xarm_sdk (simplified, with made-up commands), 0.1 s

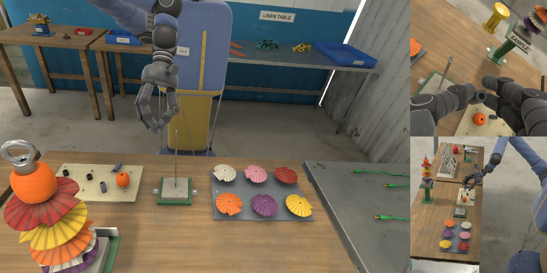R 798 -103 277, 69 -4 -72, 35 -85 38, 8, tips 0 -16 176, 15 13 177, -15 17 178. Base. Camera 1361 -14 655, -80 8 -60, 4 100 9
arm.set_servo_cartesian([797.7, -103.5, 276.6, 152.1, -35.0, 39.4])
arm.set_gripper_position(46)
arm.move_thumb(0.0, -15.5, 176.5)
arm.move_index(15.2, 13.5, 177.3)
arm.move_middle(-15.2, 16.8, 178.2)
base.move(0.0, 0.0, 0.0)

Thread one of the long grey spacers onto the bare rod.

arm.set_servo_cartesian([811.0, -75.9, 318.6, 151.3, -35.2, 42.3])
arm.set_gripper_position(0)
arm.move_thumb(0.0, -12.5, 175.5)
arm.move_index(15.2, 13.4, 177.5)
arm.move_middle(-15.2, 12.8, 176.8)
base.move(0.0, -0.1, 0.0)
